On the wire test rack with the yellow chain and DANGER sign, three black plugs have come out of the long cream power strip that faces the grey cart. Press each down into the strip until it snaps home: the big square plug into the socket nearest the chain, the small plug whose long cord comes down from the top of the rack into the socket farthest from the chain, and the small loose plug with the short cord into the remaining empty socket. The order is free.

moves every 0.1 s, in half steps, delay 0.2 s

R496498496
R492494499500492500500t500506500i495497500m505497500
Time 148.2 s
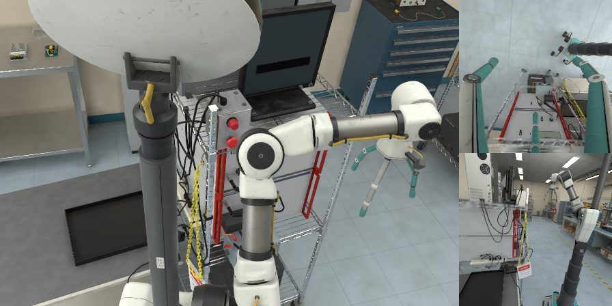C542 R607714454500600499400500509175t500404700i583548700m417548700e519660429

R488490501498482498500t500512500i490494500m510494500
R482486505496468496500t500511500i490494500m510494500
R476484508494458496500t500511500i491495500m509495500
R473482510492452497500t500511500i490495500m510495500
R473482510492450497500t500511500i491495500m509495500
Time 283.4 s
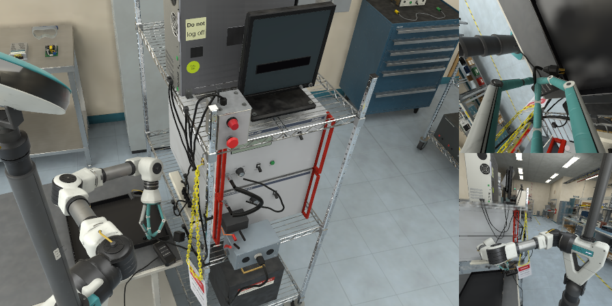C542 R438878533502582443559545567002t500492698i505504699m500506694e371794516

R495502456491458515500
R496500453490458517500e475506478
R496500455490460515500e478506479
R497500457491462515500e483504484
R499500463493466512500
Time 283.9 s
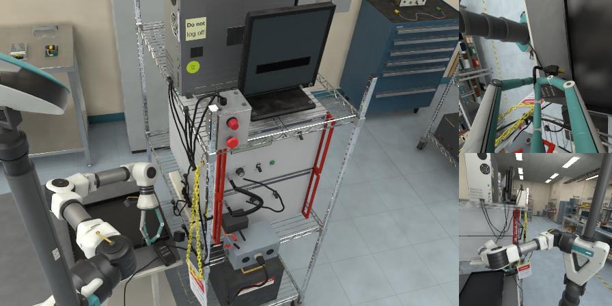C542 R438878526510580440537553577002t500491698i505504699m500506694e366796512

R498500468493470512500
R497500474494476510500
R498500478496482507500
R498500484497488505500
hold
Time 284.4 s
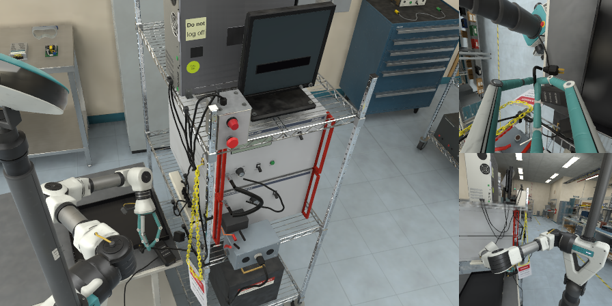C542 R438878520516578440516558580002t500491698i505504699m500506694e361796508

hold
hold
hold
R508504498
R515510500
R521516501
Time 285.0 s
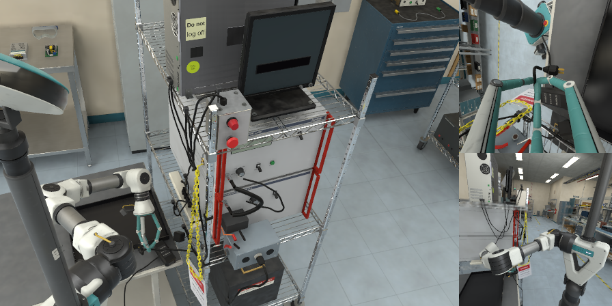C542 R438879519518578440513559580002t500491698i505504699m500506694e360796506

R523516502
R518512499
R512506499
hold
hold
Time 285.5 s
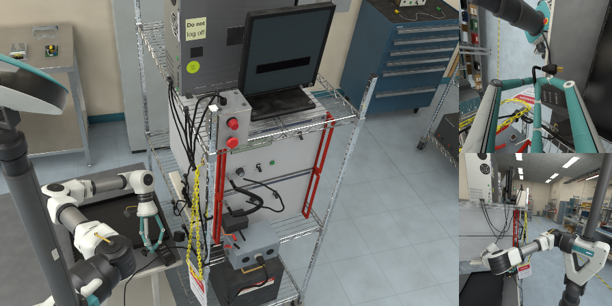C542 R442881520517578439512559580002t500491698i505504699m501506694e362798508

hold
R499502496502508493500
R497508495503518487500
R494514491505526480500
R492516492506532476500
R491516490508532475500
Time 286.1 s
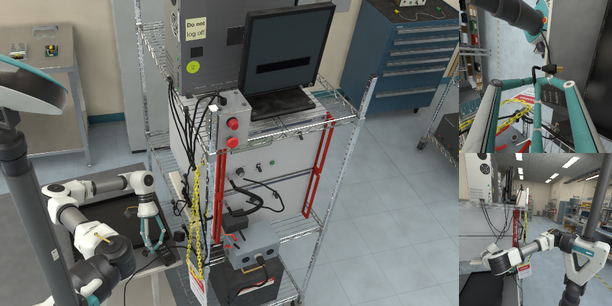C542 R442882520518578440516558580002t500491698i505504699m501506694e363799508

R492516492508532475500
R494514491507528480500
R494512491506526482500
R496508493504520484500
R496506493503516489500e505506503
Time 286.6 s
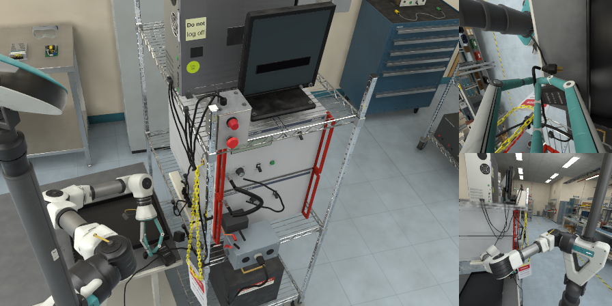C542 R440886519518578440541550576002t500491698i505504699m501506694e362804506

R497504495502510493500
hold
hold
hold
hold
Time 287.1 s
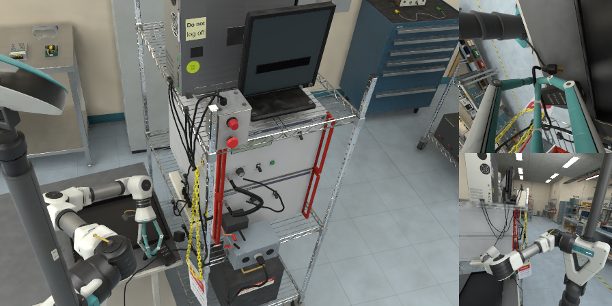C542 R439888518518577439552545573002t500491698i505504699m501506694e361805505

Rt500535482i455473470m528478481
Rt500518492i476485486m511488494
Rt500497499i501500497m491500503
Rt500490501i511506500m483504505
Rt500489502i513508501m479505507
Rt500491501i508506501m475507508
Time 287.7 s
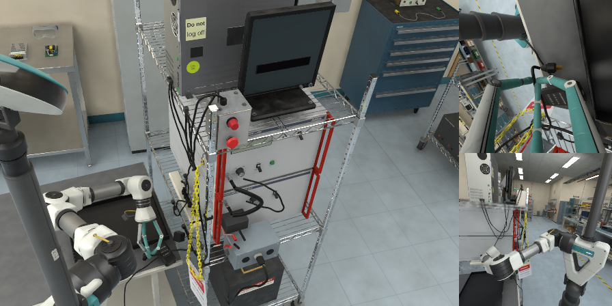C542 R439888518518578439552545573004t500488698i508503698m501505693e361805505

Rt500494500i502502500m475507507
Ri499500500m473508507
Rm472509507
Rt500502500m488504502
Rt500504500m508498498
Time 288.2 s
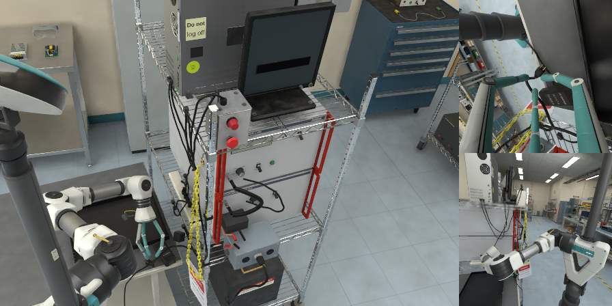C542 R439888518518578439552545573035t500476700i517510699m474512702e361805505

Rm514496497
hold
Rm505499499
hold
R498484509t500496500i503502500m498502500
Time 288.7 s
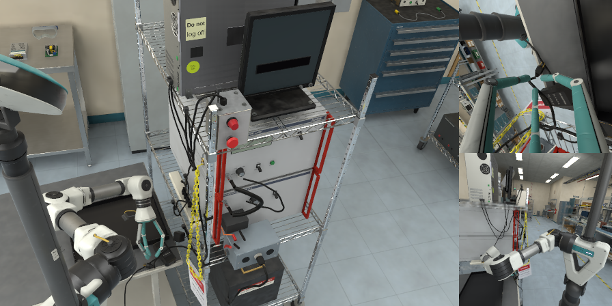C542 R439888518517578439552545573027t500480699i517510699m482510700e361805505

R493460527
R494444541506498498500t500495500i505502500m496502500
R500446546517494495500
R508460539529490492500t500497500i503502500m497502500
R516476529537486492500
R522486521541484491500t500497500i502502500m497502500e467482467
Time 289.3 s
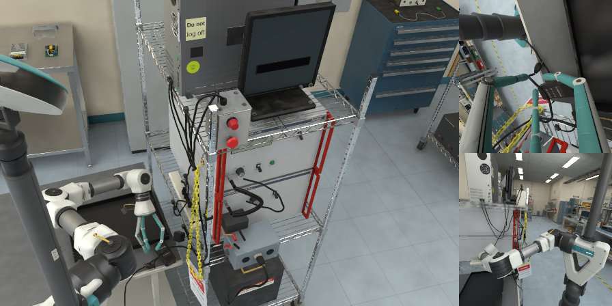C542 R439882523519579442552543574037t500475700i522512700m479512700e361801506

R525492518543484491500t500498500i502501500m498501500
R527496518543482491500t500498500i503501500m497501500
R527496516545482490500
R527496516545482490500t500497500i502501500m498501500
R527498516545482490500
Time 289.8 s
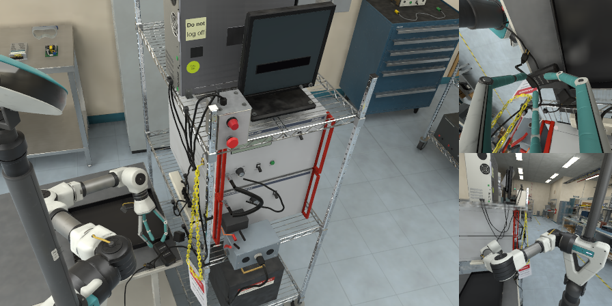C542 R443880530528590466545519587045t500471700i525515700m475515700e354797499

R529498515543484489500t500497500i502501500m498501500
R529500515543484489500i502501500m498501500
R529500515544484488500t500498500i503502500m497502500
R529500515545482490500
R529500515543484491500t500498500i502501500m498501500e489518474
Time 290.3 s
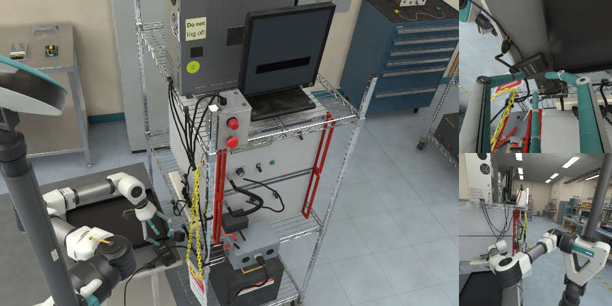C542 R449881536535593497535490593052t500467700i528516700m472516700e348798491

R528500513539486492500t500498500e492524477
R526504514535488491500t500498500i501501500m499501500e500528484
R528512513527490493500i501501500e506542490
R528520513519492495500e513544501
R530526511e520544513
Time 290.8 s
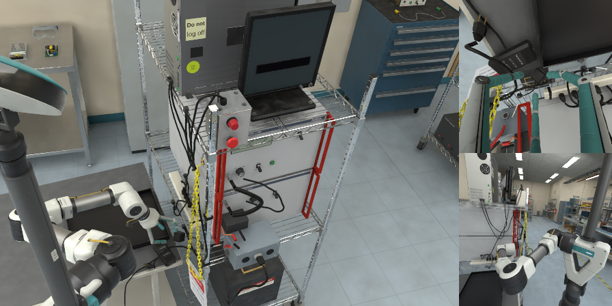C542 R454881541540588526524463590058t500464700i531518700m469518700e345802485

R525524508e519532518
R516516504e514520515
R506508500e506510509
Re503504503
hold
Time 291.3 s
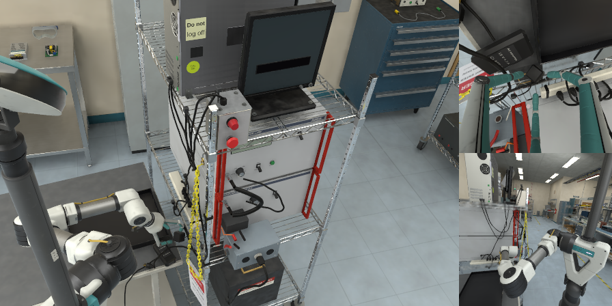C542 R459886544541585534520455587059t500464700i531518700m469518700e348809485

hold
hold
R509514504
R517530510
R525542516
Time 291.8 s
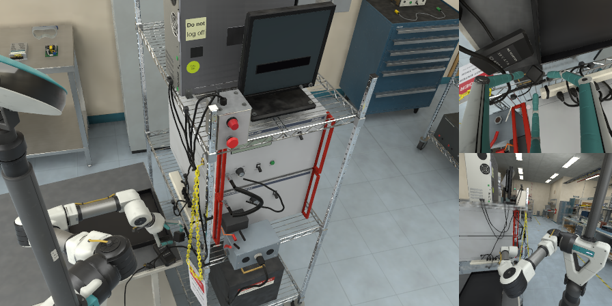C542 R459886544540585534520455587059t500464700i531518700m469518700e348809485

R525544518
R523538515
R517532510502500499500
R510520506
hold
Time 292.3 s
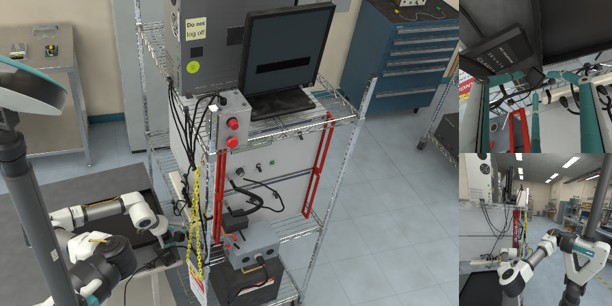C542 R463893547541585534521455587060t500464700i531518700m469518700e352815489

hold
hold
hold
hold
R501498498t500503499i497498499m504498499
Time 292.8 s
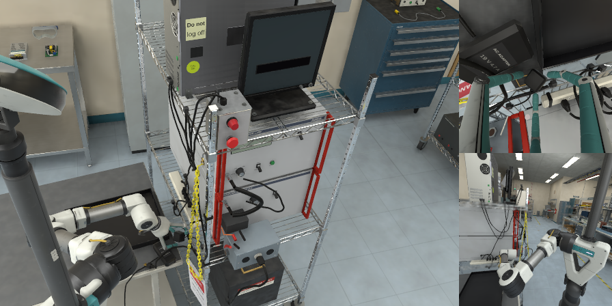C542 R464896548541585535521455587060t500464700i531518700m469518700e353817489

R499500498t500510498i487492497m513492497
R501502498t500504500i496498500m503498500
R502506499t500504500i495497500m505497500
R504508501t500515497i482490495m518490495
R505508503t500526492i469482488m532482488
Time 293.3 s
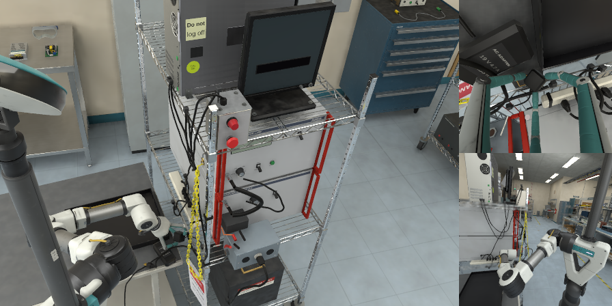C542 R464896548541584535521455587048t500468699i526515699m474515699e353817489

Rt500528491i467480486m535481486
Rt500526492i468481487
Rt500524494i469482488m532483488
Rt500524493i467481487m533482487
Rt500525493
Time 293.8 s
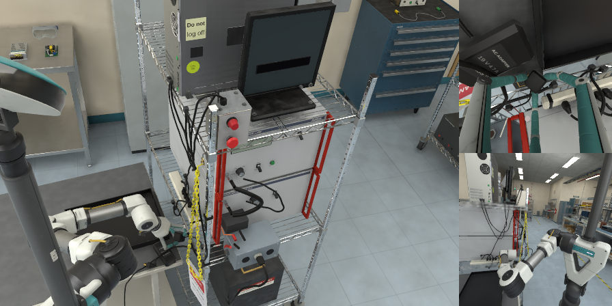C542 R464897549541584534521455587041t500473697i524514698m477512698e354818489

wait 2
R506482498
R510462497501500502500e503478520
R518446499502510506500
R523438502501522512500
R526442505502532516500
R525448508501538520500
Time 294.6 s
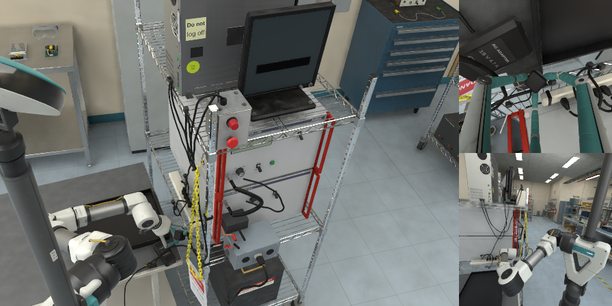C542 R465894549540585534522455586041t500473697i524513698m477512698e354815491

R525454510501542520500
R525458510501542520500
R523466510501542520500
R521472509502542522500
R519478509502542522500
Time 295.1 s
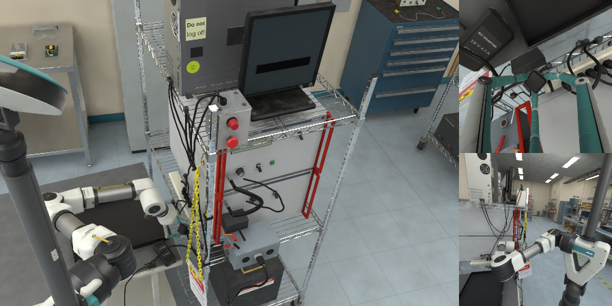C542 R470885550537589525547458578041t500474697i524514698m477512698e359802504

R518482512504544522500
R518486512503544520500
R518488512501542520500
R517490510502542522500
R517490510502542522500
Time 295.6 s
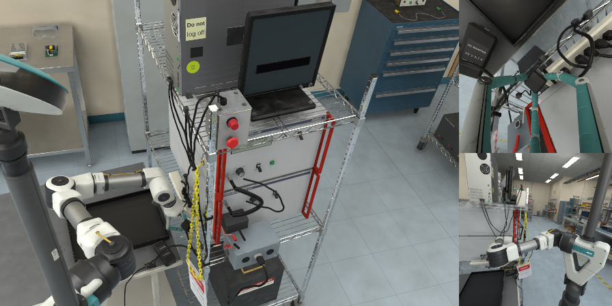C542 R473881552530594517573466560041t500474697i524514698m477512698e368793514

R517490510504540522500
R515490510503538520500
R514490507502532516500
R512492505502528514500
hold
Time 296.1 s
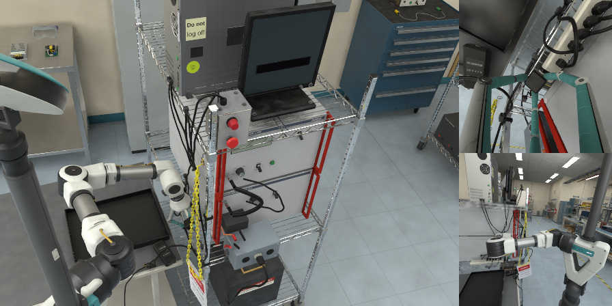C542 R476880555520597511590477537041t500474697i524514698m477512698e377787522

hold
hold
hold
hold
R511496510500492506500
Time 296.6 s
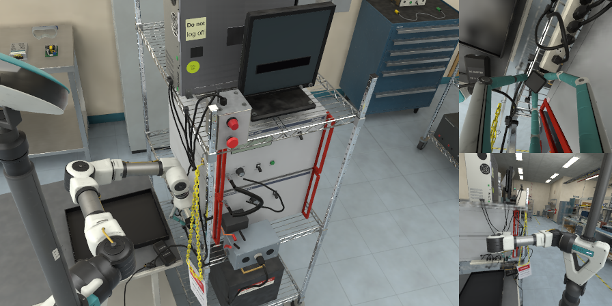C542 R477879556515598509595483525041t500474697i524514698m477512698e382785524

R520494522499482513500
R527496532500476516500
R527500532500476516500
R519506526501484512500e563492527
R511510518502490508500
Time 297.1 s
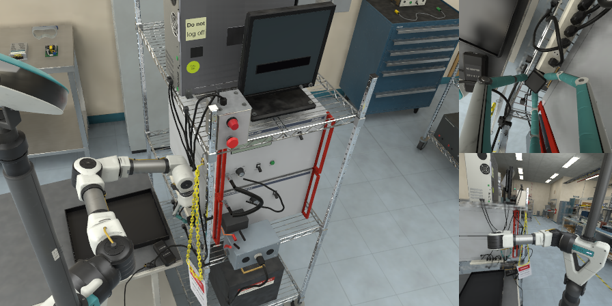C542 R479879559509599510594489533041t500474697i524514698m477512698e388784527

Rm535483486
R503502503
hold
hold
R501498498t500518495i475484491m527487491
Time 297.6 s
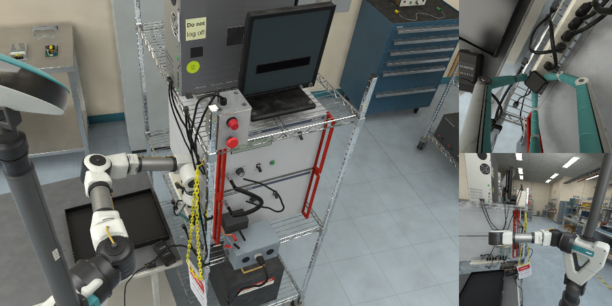C542 R480881562503599511592493539041t500474697i523514698m476512699e395783531

R501496496t500506499i491495498m509495498
R501498496499502498500t500499500i501500500m499500500
R501500498499504498500
R504502499499508496500t500499500i501500500m500500499
R504504499501510496500
R504504501501512496500t500497500i502501500m499502500
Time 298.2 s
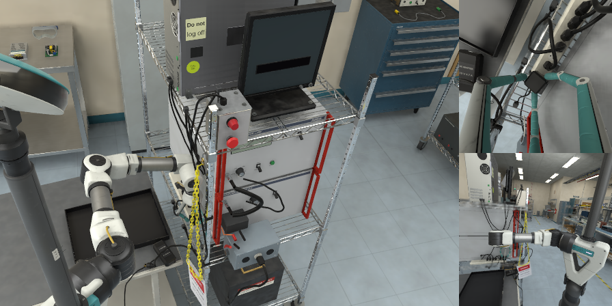C542 R481881562504599511592492538045t500472697i525515699m474512699e395783531

R504504501501512496500
R504504501499512496500t500499500
R504504501499512496500
R502504501499512496500m499500500
R502502499501510496500t500499501i501501500m498501500
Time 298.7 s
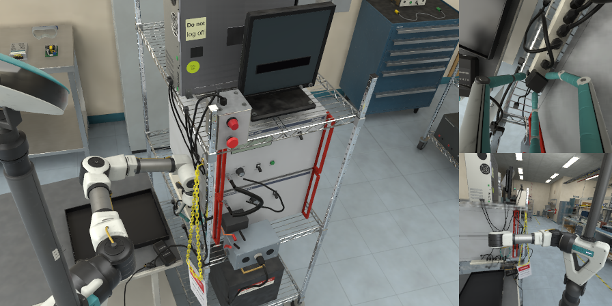C542 R482882563508599510595489530049t500469698i527516699m473514699e393785530

R502502499t500498501i502501500m498502500
Rt500497501
Rm499502501
Rt500498501i501500501
hold
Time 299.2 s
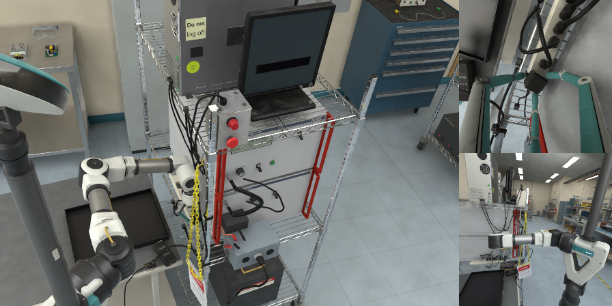C542 R482883563511599510596487526054t500467699i529517699m471516699e392786530

R501496496
R501496496500502500500t500501500i499499500m502499500
R498496499495506497500m501500500
R494496500492510494500t500503500i498499500m502499500
R492496500489512490500t500504499i495497499m506497499
R492496500489512490500t500501500i499499500m502499500
R496496499
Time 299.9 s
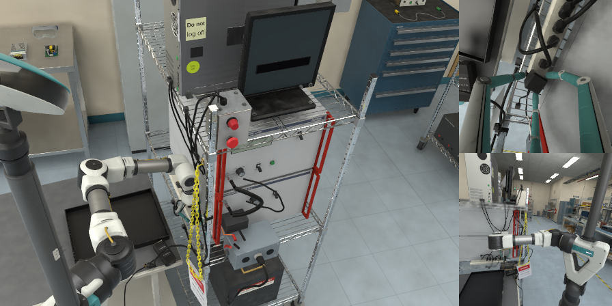C542 R482883563513599507596486523052t500468699i528516700m472516700e391787529

Ri501501500m498501500
hold
R499496498500502500500t500503500i497499500m503498500
Rt500508500i492496500m509495500
Rt500501500i499499500m502499500
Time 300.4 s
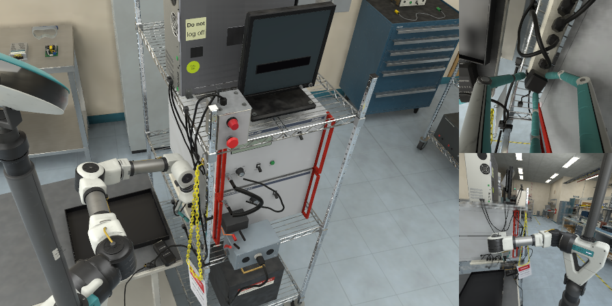C542 R482883563516599502597484519050t500468699i527516699m473516700e389790528

Rt500503499i494497498m506497498
Rt500508497i487493496m512494496
Rt500512496i482491494m517491494
Rt500511497i483491495
Rm517492495
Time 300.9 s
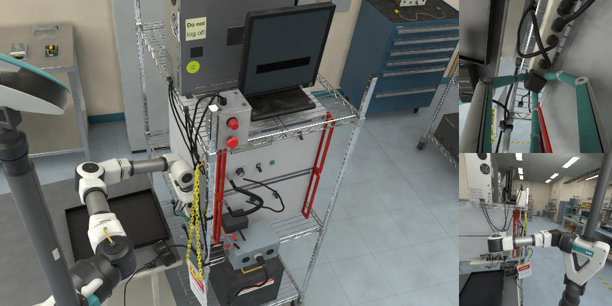C542 R482883563516599502597484518041t500474698i524513699m476513699e389790528

Rt500509498
hold
Ri483492495
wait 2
R503496497500498500500t500517495i474487491m526487491
R505494497502494501500t500522493i467483487m533483487
R509492496505490503500t500523493i466483487
R511492495507486502500t500522493m534483486
R512494497507484502500i466483486
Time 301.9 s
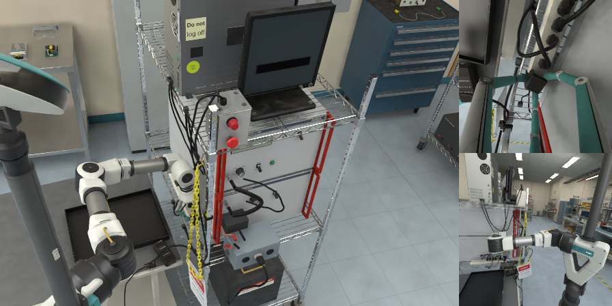C542 R482883563516599502597484519039t500476698i524513699m477512699e389790528

R510496497505486503500i466482486
R508498498503490503500
hold
hold
hold
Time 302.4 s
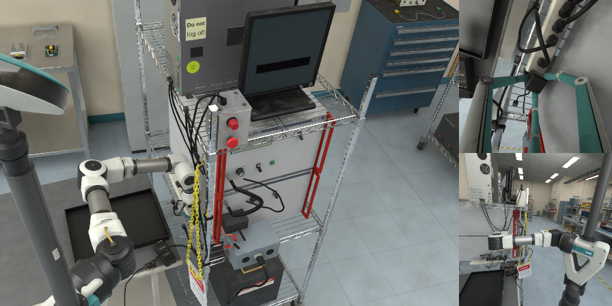C542 R484882564514599507595485527039t500477697i523513699m477512699e391788529

hold
R501500498
R501504496t500521494i465483486m535484486
R501508496
R501510496
R501512498
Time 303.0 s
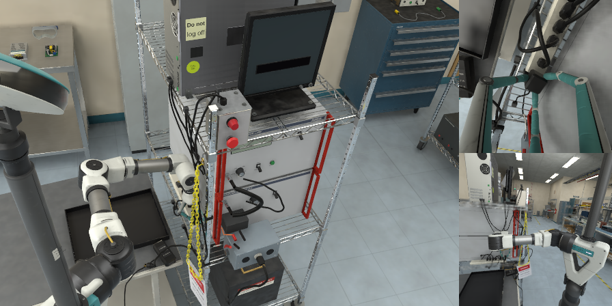C542 R484883564513599507595486528039t500476697i524513699m477512699e392788529

R501514498
R501518498
R501520498
R501520498
Rt500522493i467482487m532482487
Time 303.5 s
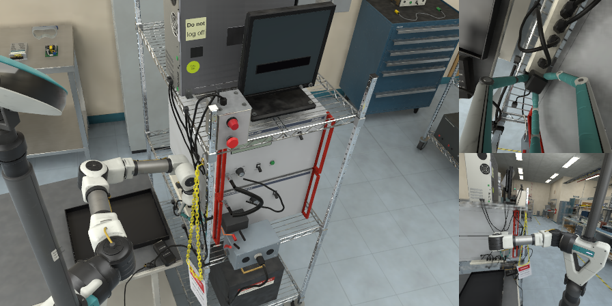C542 R484883564513599508595485528038t500477697i524513698m477513698e392789529

hold
hold
R501520498t500527490i460478482m538478482
R503524497t500529489i458477481m540477481
R503528497
R503530497t500529490
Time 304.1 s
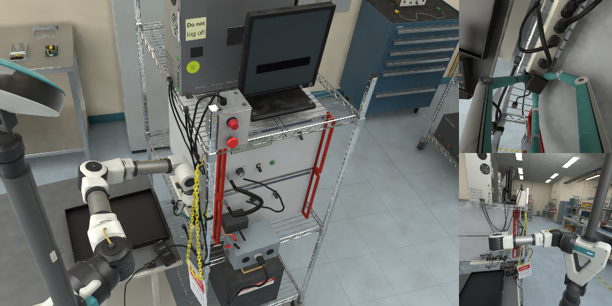C542 R483884564514599508595485528038t500477697i524513698m478512698e392789529

R504532499m540477482
R504534499
R504534499
R504532499t500528491i457477481m541478482
hold
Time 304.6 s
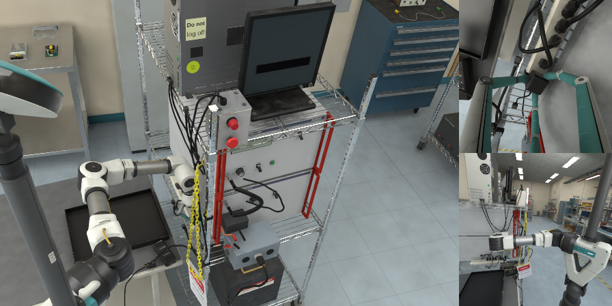C542 R483884564514599508595485528036t500478695i524512698m478511697e393790529

hold
R504522499t500525492i460479483m538479484
R504512499t500523493i463481485m535481486
R503504497t500522494i464482486m533482487
R503498497t500521495i466482487m532483488e502492501
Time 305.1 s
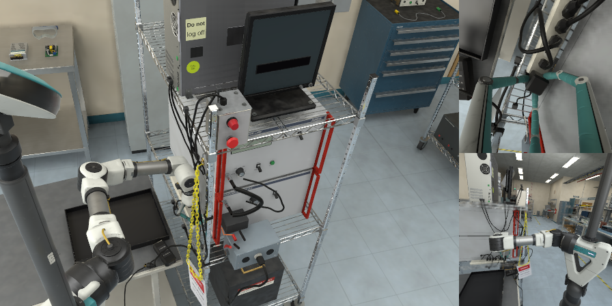C542 R483884564513599508595485528036t500479695i524512698m478511697e393790529

R503494497t500520495i467483488m531483488
R503492495
R503492495m531484488
hold
Ri468485489m531485489
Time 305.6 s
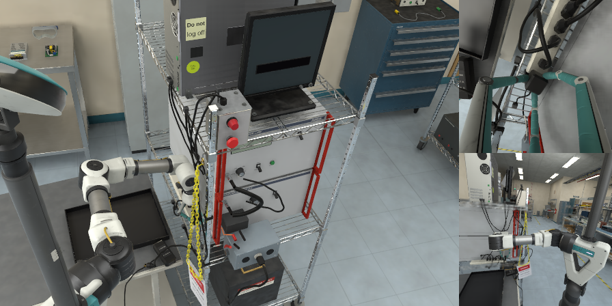C542 R483884564512599507595486528037t500477697i524511698m477510698e393788530

hold
Rt500520494
Rt500520494i468484488
R501494496
R501492496
R501488496
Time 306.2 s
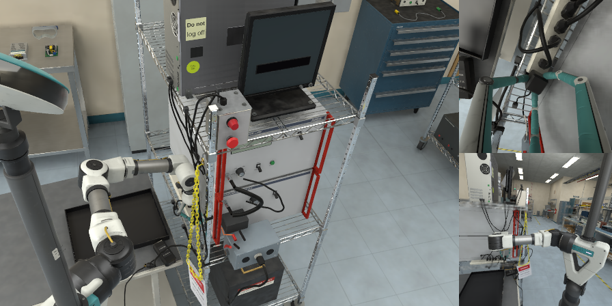C542 R483884564513599507595486528037t500478697i524511699m478511698e392788529

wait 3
R501494496t500518495i470486489m528486489
R501498496t500508499i483493495m515493495
R498498494t500496502i497502500m501502500
Rt500493503i502504501m496505501
Rt500489502i504506500m493507501
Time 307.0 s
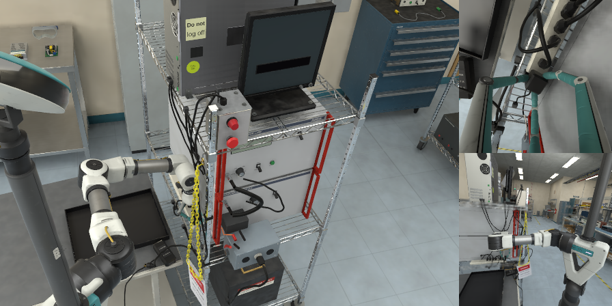C542 R483883564513599507595486528038t500477697i525511699m477511699e392788529

Rt500492501i504506500m493506501
Rt500497500m497502500
Rt500501500i501500500
Ri499499500m501499500
Rm501499500
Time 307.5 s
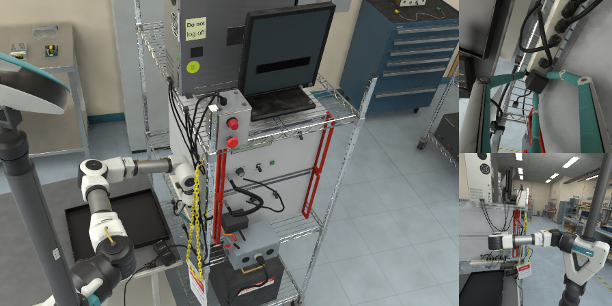C542 R483883563513599507595485528057t500466700i530518700m470518700e391788529

Ri499499500
R499498496
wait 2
R495464495501500498500
R486432493501498496500t500502500i498499500m502499500
R462414481502488491500t500506498i493496498m507496498
R438418469503478487500t500503500i498499500m502499500
R421438459502468485500t500504499i496498499m504498499e398478442
